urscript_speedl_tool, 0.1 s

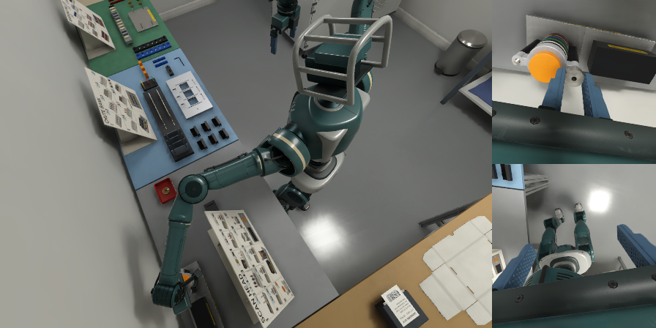R 116 652 849, 0 100 0, 66 0 75, 110. L -259 975 -26, 0 100 0, 43 0 -90, 24. Base. Camera 2004, -4 90 44, 100 5 0

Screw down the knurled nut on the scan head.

speedl(in_tool([0.000, 0.000, 0.000, 0.00, 0.00, 0.00]), a=5) # right
rq_move(0) # right
speedl(in_tool([0.000, 0.000, 0.000, 0.00, -0.02, 2.24]), a=5) # left
rq_move(220) # left
set_base([0.000, 0.000, 0.00])
